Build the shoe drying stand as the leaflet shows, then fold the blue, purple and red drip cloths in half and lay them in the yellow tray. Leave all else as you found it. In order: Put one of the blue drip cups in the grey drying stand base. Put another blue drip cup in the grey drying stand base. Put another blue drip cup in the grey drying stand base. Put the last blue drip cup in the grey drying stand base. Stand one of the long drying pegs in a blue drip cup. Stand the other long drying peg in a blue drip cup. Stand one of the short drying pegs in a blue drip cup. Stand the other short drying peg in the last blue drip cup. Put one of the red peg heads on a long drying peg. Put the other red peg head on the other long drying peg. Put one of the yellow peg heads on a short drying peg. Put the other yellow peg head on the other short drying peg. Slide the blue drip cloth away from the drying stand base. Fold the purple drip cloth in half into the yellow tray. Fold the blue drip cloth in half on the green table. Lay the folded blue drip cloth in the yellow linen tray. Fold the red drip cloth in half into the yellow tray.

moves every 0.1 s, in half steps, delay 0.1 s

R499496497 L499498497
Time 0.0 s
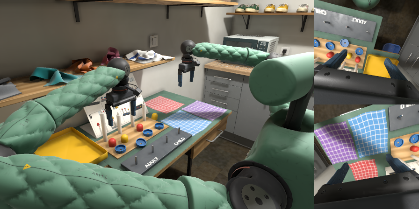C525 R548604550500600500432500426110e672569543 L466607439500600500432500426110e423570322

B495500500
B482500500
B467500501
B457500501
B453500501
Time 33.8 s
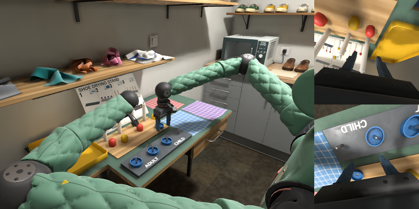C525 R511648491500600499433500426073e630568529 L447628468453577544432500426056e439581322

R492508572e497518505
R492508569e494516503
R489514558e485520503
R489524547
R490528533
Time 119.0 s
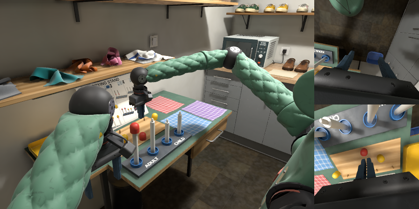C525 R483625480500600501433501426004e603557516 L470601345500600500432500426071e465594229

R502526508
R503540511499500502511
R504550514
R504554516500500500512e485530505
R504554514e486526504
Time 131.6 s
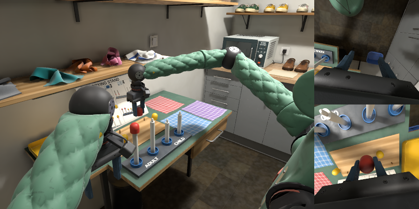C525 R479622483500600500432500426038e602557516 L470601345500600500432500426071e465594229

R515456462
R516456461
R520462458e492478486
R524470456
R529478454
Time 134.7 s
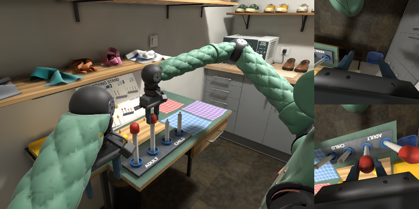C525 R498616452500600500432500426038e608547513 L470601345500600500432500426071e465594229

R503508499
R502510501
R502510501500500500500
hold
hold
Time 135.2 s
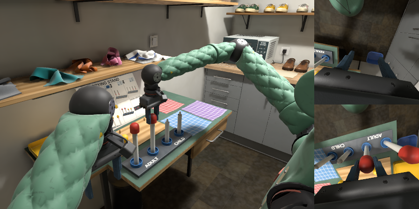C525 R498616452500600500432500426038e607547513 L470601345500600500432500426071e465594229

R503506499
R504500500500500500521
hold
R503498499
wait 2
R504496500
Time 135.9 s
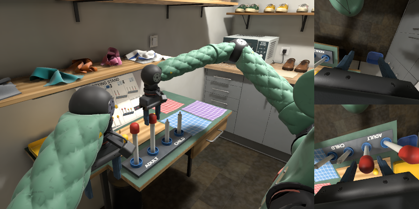C525 R497616452500600500432500426059e607547513 L470601345500600500432500426071e465594229

hold
hold
hold
R503492499
R503486499
R503476499e495492492
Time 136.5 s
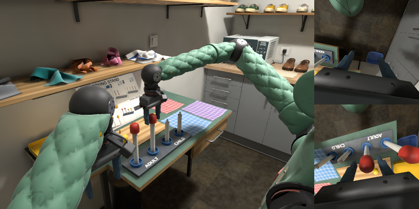C525 R498615452500600500432500426059e608547513 L470601345500600500432500426071e465594229

R503466499
R502454501
R500450504
R484464516
R463482532e468506491
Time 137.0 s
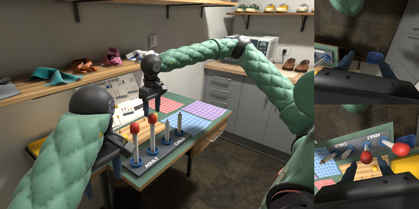C525 R497606452500600500432500426059e609543512 L470601345500600500432500426071e465594229

R448500541e459514490
R444512544e454522491
R445528542e450530494
R447540539e449536496
R451544536e449538496
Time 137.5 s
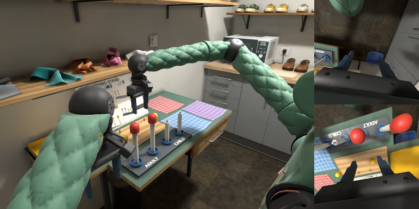C525 R483607463500600500432500426059e601546510 L470601345500600500432500426071e465594229

R451544536e450538494
R451544536e449538491
R452548534
R460556528
R472568520
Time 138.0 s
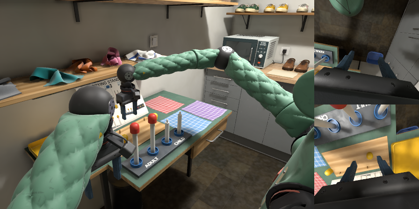C525 R468622474500600500432500426059e590555509 L470601345500600500432500426071e465594229

R478572517
R480572518e465544496
R479572516
R480568514
R487558511
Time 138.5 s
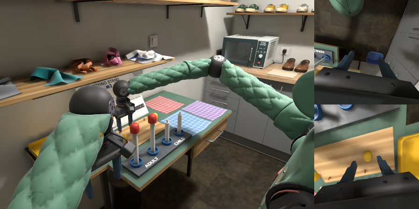C525 R461641478500600500432500426059e583566509 L470601345500600500432500426071e465594229

R493548508
R498538503
R502534501
R503532499e482520494
R502530501
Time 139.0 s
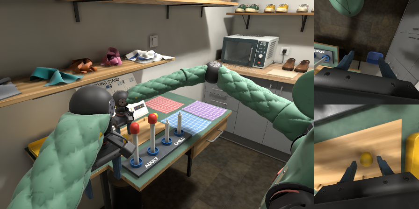C525 R459656480500600500432500426059e580574510 L470601345500600500432500426071e465594229

R502522501
R503518499
R503510499
R503504499
hold
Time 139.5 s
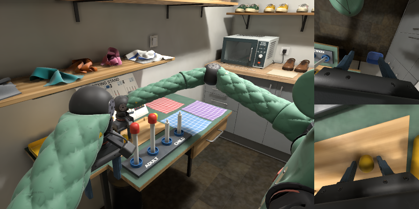C525 R459661480500600500432500426059e579576510 L470601345500600500432500426071e465594229

hold
hold
R503498499500500500460
R503498502500500500460
R503496502500500500460
R503496499500500500461
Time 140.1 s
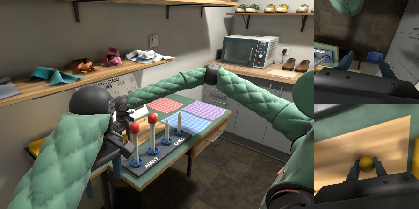C525 R459662480500600500432500426039e579577510 L470601345500600500432500426071e465594229

hold
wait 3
R503494502
R504488500
R504480500
R506472501
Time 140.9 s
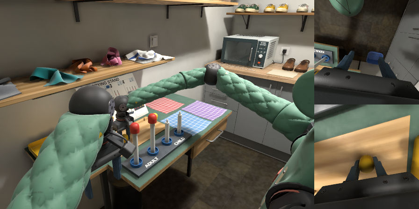C525 R459661480500600500432500426039e579576510 L470601345500600500432500426071e465594229

R511464502
R514456504
R524452507
R532450512
R539448513e525478508
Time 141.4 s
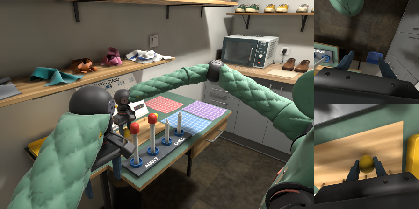C525 R462651481500600500432500426039e583572511 L470601345500600500432500426071e465594229

R539448513e525478508
R539448513e525480508
R539448513
R542452511
R548458510
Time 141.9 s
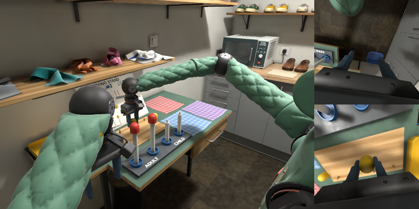C525 R472638484500600500432500426039e594564515 L470601345500600500432500426071e465594229

R550460509
R552460510
R552460510
R552462510e537486508
R551464504e535484507
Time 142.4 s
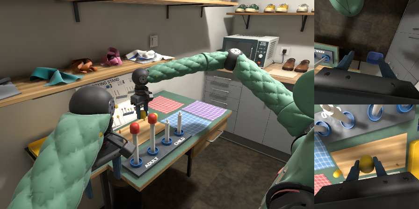C525 R485627487500600500432500426039e607559519 L470601345500600500432500426071e465594229

R552466498e535488507
R555476489e534494509
R555486477e530498508
R554492471e526496506
R553492469e526496506
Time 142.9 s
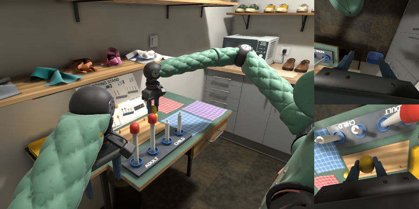C525 R499621485500600500432500426039e620555521 L470601345500600500432500426071e465594229

R553494469e525498505
R547496472e520500505
R539500474e514502504
R531504474
R524506479
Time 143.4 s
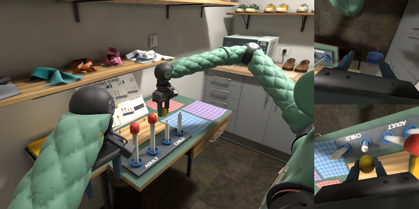C525 R511620477500600500432500426039e629553523 L470601345500600500432500426071e465594229

R520502486
R516500489
R510498494
R506498497
hold
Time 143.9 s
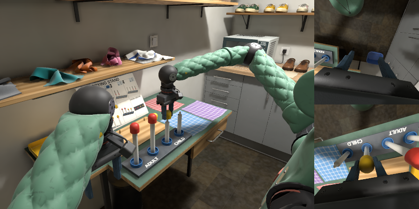C525 R516622473500600500432500426039e631553523 L470601345500600500432500426071e465594229

hold
hold
R502500501
R502502501
R503506499
R503508499
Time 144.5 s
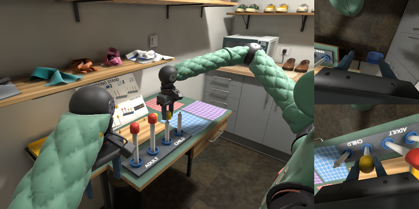C525 R516622473500600500432500426039e631553523 L470601345500600500432500426071e465594229

R503508499
R503508499
R503510499
R502512501
R502512501e490506501
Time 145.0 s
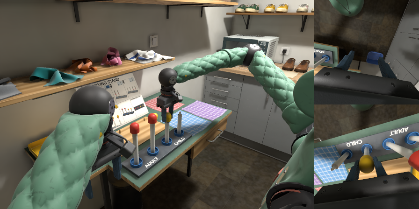C525 R516625473500600500432500426039e630555524 L470601345500600500432500426071e465594229

R503512499e490506501
R504508500e490506501
R504506500
R503506499
R502508501
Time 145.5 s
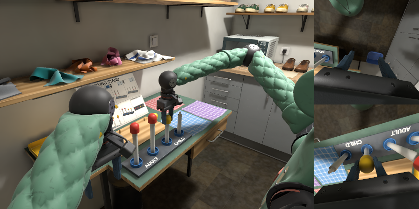C525 R516628473500600500432500426039e630555524 L470601345500600500432500426071e465594229

R503510502
hold
hold
R502506501
R503500499500500500519
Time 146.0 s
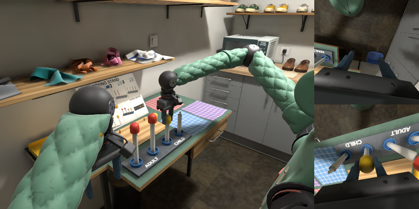C525 R516628473500600500432500426039e630556524 L470601345500600500432500426071e465594229

hold
R504498500
hold
hold
hold
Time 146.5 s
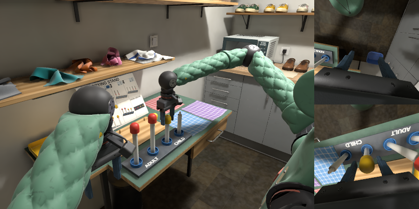C525 R516628473500600500432500426058e630556524 L470601345500600500432500426071e465594229

hold
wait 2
R502494501
R502488501
R503478499
R503468499
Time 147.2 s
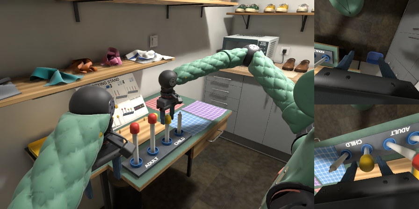C525 R516627473500600500432500426058e630555524 L470601345500600500432500426071e465594229

R503458499e498482492
R503454502
R499458521
R495474544
R491490562
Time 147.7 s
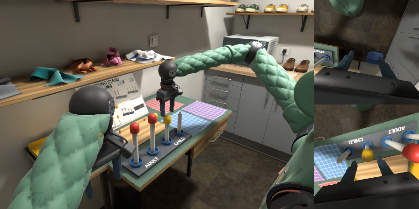C525 R515617475500600500432500426058e632551523 L470601345500600500432500426071e465594229

R490500573
R491510574e501522510
R497520568499500502500e506522510
R507536560497500505500e511536516
R513552552497500505500e518544520
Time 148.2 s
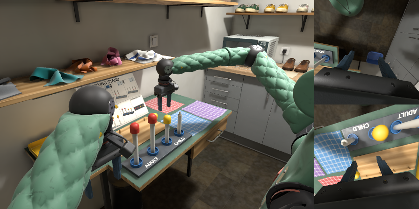C525 R513620495499600499432499426058e635556525 L470601345500600500432500426071e465594229

R517560550495500504500e518548520
R517558547494500506500e522544518
R518560548494500506500e520544517
R516558549496500507500e519546516
R507554555495500509500e512546514
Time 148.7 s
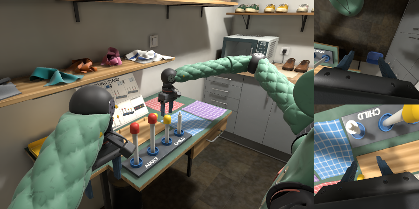C525 R516637508495600494433492426058e643567530 L470601345500600500432500426071e465594229

R498546562492500509500e507542511
R491536567492500509500
R487534566492500509500
R484528563492500509500
R482522559495500509500
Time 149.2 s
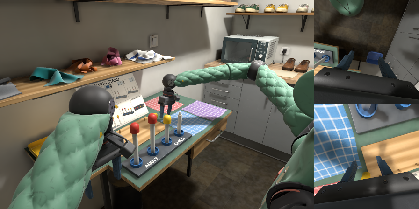C525 R514649526487598486434481427058e647578533 L470601345500600500432500426071e465595229

R474510552
R467502544e454510499
R465500540e451506497
R467500541e449506496
R468500542
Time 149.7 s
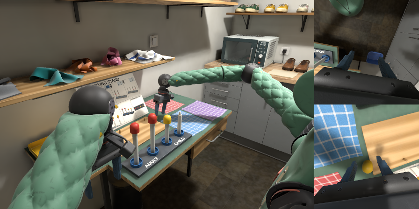C525 R506651539484598485435478428058e641583534 L470602345500600500432500426071e465595229

R469502540
R480512523499502502500
R491520504
R499520497
R499514497
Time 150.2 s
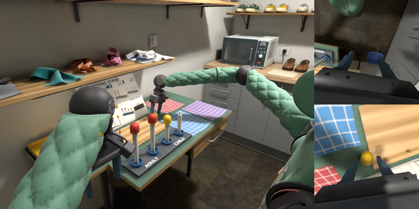C525 R499655545484597484434477428058e633585533 L470601345500600500432500426071e465595229

R501510498
R501506498
hold
hold
hold
R503504499
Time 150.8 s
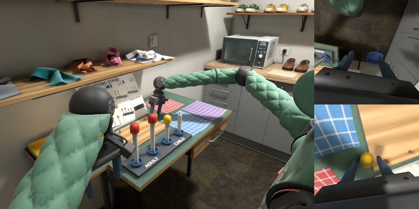C525 R499657545483597485434477428058e632587533 L470601345500600500432500426071e465595229

R502512497
R500516496
R499514497
hold
R503498499
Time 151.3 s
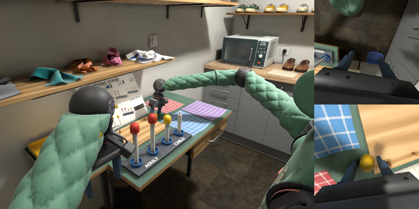C525 R498661544484597484434477428058e632588534 L470601345500600500432500426071e465595229

hold
R503498499
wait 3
R503498499
hold
hold
R503498499500500500460
